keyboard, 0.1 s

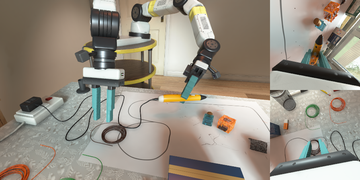R -107 278 375, -9 95 -31, -96 0 28, 30. L 171 299 503, -54 51 -67, 3 -79 -62, 31. Camera 368, -2 46 89, 100 4 0

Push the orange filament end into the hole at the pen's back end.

R> a23 f3 s5 k1 j1 L> x31
